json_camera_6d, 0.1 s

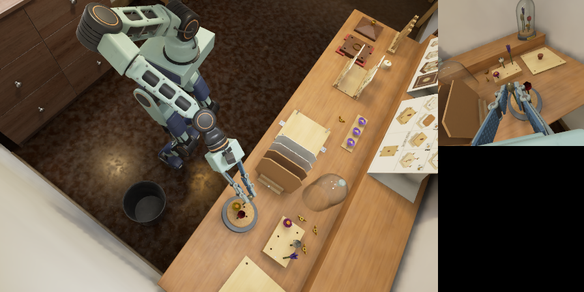R 90 152 869, 48 82 31, -74 57 -35, 19. Base. Camera 991, 11 -42 -90
{"arm": {"position": [0.090, 0.152, 0.869], "rotation": [0.466, 0.065, -0.882, -0.742, 0.572, -0.350], "gripper": 0.019}, "base": [0.000, 0.000, 0.000]}

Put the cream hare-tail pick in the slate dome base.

{"arm": {"position": [0.090, 0.152, 0.870], "rotation": [0.466, 0.065, -0.882, -0.742, 0.572, -0.350], "gripper": 0.014}, "base": [0.000, 0.000, 0.000]}
